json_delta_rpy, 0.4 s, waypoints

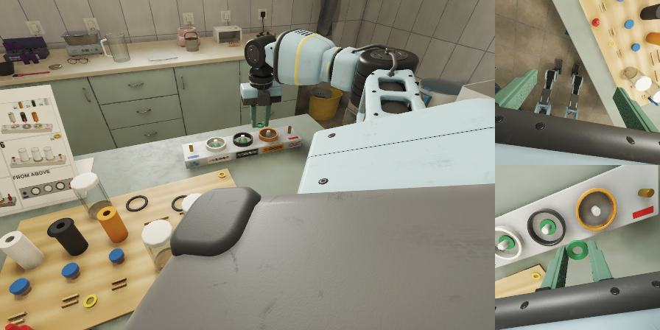R 323 -725 115, -1 0 -100, -85 -52 0, 29. L 431 -34 318, 0 0 -100, 0 -100 0, 110. Base. Head -70 40. Camera 129 -80 502, 26 -72 -64, -94 -34 0

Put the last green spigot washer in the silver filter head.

{"right": {"position": {"x": -13.3, "y": -53.7, "z": -24.3}, "rotation": {"roll": -0.4, "pitch": 0.0, "yaw": 0.0}, "grip": 0.23}, "left": {"position": {"x": 0.1, "y": -0.1, "z": 0.1}}, "base": {"forward": -0.1, "left": 0.1, "turn_left": 0.0}, "head": {"pan": 0.1, "tilt": 0.0}}
